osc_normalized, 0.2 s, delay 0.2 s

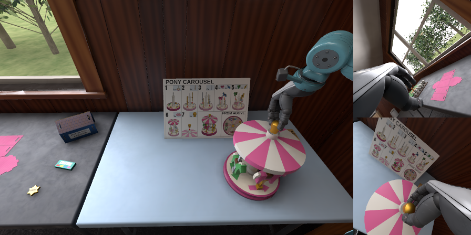R 357 -450 298, -36 21 -91, 79 -45 -41, 27, tips 15 25 124, 22 67 126, 4 67 125. L 388 484 256, 57 31 -76, -67 -36 -65, 38, tips 15 -20 125, 21 -74 126, 4 -74 126. Base. Head -22 41. Camera 136 -31 642, 70 -28 -66, -37 -93 0

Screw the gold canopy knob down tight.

[-0.003, -0.008, -0.001, -0.011, 0.005, -0.638, 0.74, 0.000, 0.000, 0.000, 0.000, 0.000, 0.000, 0.000, 0.000, 0.000, 0.000, 0.000, 0.000, 0.000, 0.000, 0.000, 0.20, 0.000, 0.000, 0.000, 0.000, 0.000, 0.000, 0.000, 0.000, 0.000, 0.000, 0.000, 0.000, 0.000, 0.000]
